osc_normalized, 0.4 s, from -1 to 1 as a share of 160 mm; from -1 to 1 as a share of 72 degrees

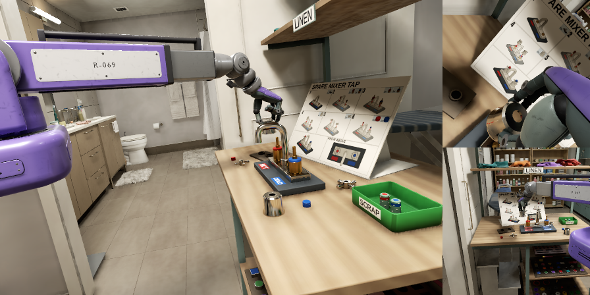R 755 68 159, 0 1 -100, 100 -9 0, 37, tips 15 19 122, 24 71 123, 5 71 122, -8 29 64, -17 31 56. Base. Camera 180 -666 304, 45 87 -22, 87 -48 -13

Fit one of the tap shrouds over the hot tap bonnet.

[-0.036, -0.231, -0.002, 0.003, 0.000, -0.105, 0.53, 0.000, 0.000, 0.000, 0.000, 0.000, 0.000, 0.000, 0.000, 0.000, 0.000, 0.000, 0.000, 0.000, 0.000, 0.000, 0.000, 0.000, 0.000]
